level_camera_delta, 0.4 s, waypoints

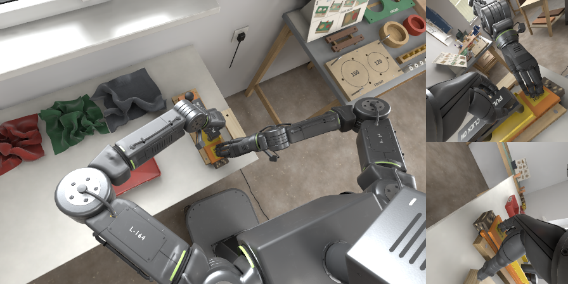R 188 814 209, -23 92 33, -88 -5 -48, 81, tips 13 -11 103, 17 90 104, 3 90 105, -11 90 102, -24 88 86. L 109 730 255, 0 100 -1, -91 -1 -42, 28, tips 13 -20 104, 17 -60 105, 4 -60 105, -10 -59 102, -23 -55 92. Base. Camera 866, 14 95 27, 99 -15 0

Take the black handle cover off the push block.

R501506501502500495500t500500500i512496500m500501500 L479465490500500500485t501473490i500517495m500508497r500506498l500499500 B500500500
